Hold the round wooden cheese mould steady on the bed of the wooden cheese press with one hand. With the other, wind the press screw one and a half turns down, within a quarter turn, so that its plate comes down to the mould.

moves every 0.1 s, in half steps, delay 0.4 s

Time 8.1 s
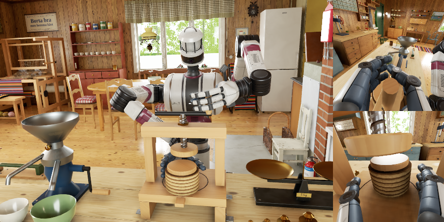C514 R511617485501509400400500499126t500424645i523574647m500573647r477574647e448564560 L523552478403521486486500599000t500505645i523498645m500491647r477494646e589511559

R499502492t500510499i500489499m500490499r500489499
Rt500508500i500502500m500502500r500496500
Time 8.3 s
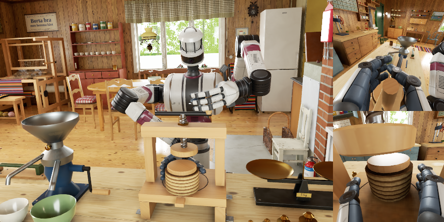C514 R510618482499509400400500501126t500424645i523574647m500573647r477574647e450565559 L523552478403521486486500599000t500505645i523498645m500491647r477494646e589511559

Rt500498501i500500501m500500501r500501501
Rt500502502i500497501m500498501r500499501
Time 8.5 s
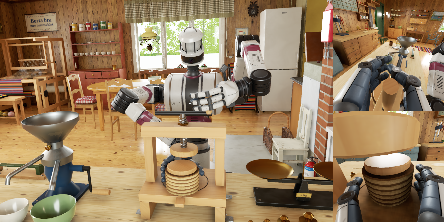C514 R510619480499509400400500501117t500431645i523566647m500566647r477566647e451566559 L523552478403521486486500599000t500505645i523498645m500491647r477494646e589511559

Rt500506503i500494501m500495501r500495501
R500500500
